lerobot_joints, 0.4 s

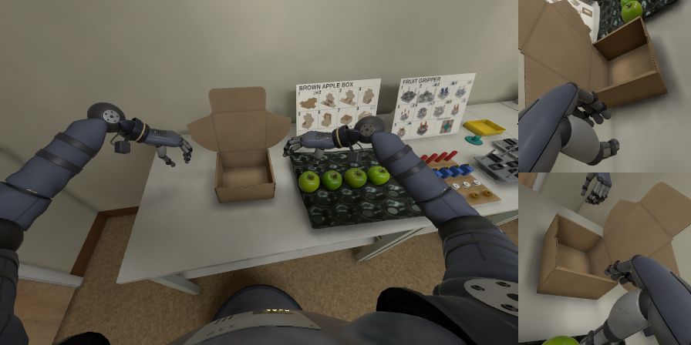R joints 35 51 -28 103 91 -64 -37, 535 -203 167, 14 24 -96, 43 86 28, 96, tips 15 -10 124, 21 103 125, 4 104 125, -13 104 122, -28 102 104. L joints 62 48 -54 87 94 -74 -40, 574 220 170, 0 -1 -100, -35 94 -1, 30, tips 15 -24 125, 21 -69 125, 4 -70 125, -13 -71 122, -28 -72 109. Torso joints 661. Camera 127 -9 608, 64 -7 -77, -12 -99 0
{"right_j1.pos": 35.2, "right_j2.pos": 51.0, "right_j3.pos": -28.0, "right_j4.pos": 102.6, "right_j5.pos": 91.0, "right_j6.pos": -63.8, "right_j7.pos": -36.8, "right_grip.pos": 100, "right_thumb_x.pos": 14.7, "right_thumb_y.pos": -10.2, "right_thumb_z.pos": 123.6, "right_index_x.pos": 21.0, "right_index_y.pos": 103.1, "right_index_z.pos": 125.0, "right_middle_x.pos": 4.1, "right_middle_y.pos": 103.7, "right_middle_z.pos": 125.3, "right_ring_x.pos": -12.7, "right_ring_y.pos": 104.0, "right_ring_z.pos": 121.8, "right_little_x.pos": -27.7, "right_little_y.pos": 101.6, "right_little_z.pos": 103.8, "left_j1.pos": 61.8, "left_j2.pos": 48.5, "left_j3.pos": -53.7, "left_j4.pos": 86.8, "left_j5.pos": 94.2, "left_j6.pos": -73.5, "left_j7.pos": -40.4, "left_grip.pos": 32, "left_thumb_x.pos": 14.6, "left_thumb_y.pos": -24.2, "left_thumb_z.pos": 124.8, "left_index_x.pos": 20.6, "left_index_y.pos": -69.4, "left_index_z.pos": 125.3, "left_middle_x.pos": 4.5, "left_middle_y.pos": -69.6, "left_middle_z.pos": 125.0, "left_ring_x.pos": -12.8, "left_ring_y.pos": -70.8, "left_ring_z.pos": 121.6, "left_little_x.pos": -27.6, "left_little_y.pos": -72.3, "left_little_z.pos": 109.3, "t1.pos": 661.1}

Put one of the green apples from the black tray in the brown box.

{"right_j1.pos": 23.3, "right_j2.pos": 57.3, "right_j3.pos": -21.0, "right_j4.pos": 102.1, "right_j5.pos": 98.3, "right_j6.pos": -58.6, "right_j7.pos": -45.3, "right_grip.pos": 100, "right_thumb_x.pos": 14.8, "right_thumb_y.pos": -9.7, "right_thumb_z.pos": 123.9, "right_index_x.pos": 20.9, "right_index_y.pos": 103.3, "right_index_z.pos": 125.0, "right_middle_x.pos": 4.2, "right_middle_y.pos": 103.7, "right_middle_z.pos": 124.8, "right_ring_x.pos": -12.6, "right_ring_y.pos": 104.2, "right_ring_z.pos": 121.8, "right_little_x.pos": -27.9, "right_little_y.pos": 103.0, "right_little_z.pos": 103.4, "left_j1.pos": 61.8, "left_j2.pos": 48.4, "left_j3.pos": -53.7, "left_j4.pos": 86.8, "left_j5.pos": 94.1, "left_j6.pos": -73.5, "left_j7.pos": -40.4, "left_grip.pos": 31, "left_thumb_x.pos": 14.8, "left_thumb_y.pos": -24.2, "left_thumb_z.pos": 124.8, "left_index_x.pos": 20.6, "left_index_y.pos": -69.5, "left_index_z.pos": 125.4, "left_middle_x.pos": 4.5, "left_middle_y.pos": -69.7, "left_middle_z.pos": 125.0, "left_ring_x.pos": -12.8, "left_ring_y.pos": -70.8, "left_ring_z.pos": 121.6, "left_little_x.pos": -27.8, "left_little_y.pos": -72.0, "left_little_z.pos": 109.2, "t1.pos": 661.2}
